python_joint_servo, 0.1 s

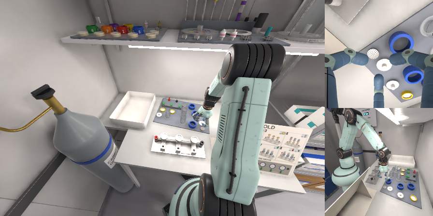R joints 43 29 111 5 37 -28, 338 -317 106, 0 1 -100, 95 -32 0, 39, tips 0 -27 132, 24 14 132, -24 14 132. Torso joints 318. Base. Camera 41 170 724, 63 -35 -69, -48 -87 0
arm.servo_j([0.751, 0.514, 1.932, 0.091, 0.650, -0.492])
arm.gripper.move(0.039)
arm.move_thumb(0.000, -0.027, 0.132)
arm.move_index(0.024, 0.014, 0.132)
arm.move_middle(-0.024, 0.014, 0.132)
torso.move(0.318)
base.move(0.000, 0.000, 0.000)

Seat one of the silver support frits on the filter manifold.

arm.servo_j([0.786, 0.564, 1.913, 0.090, 0.608, -0.197])
arm.move_thumb(0.000, -0.028, 0.132)
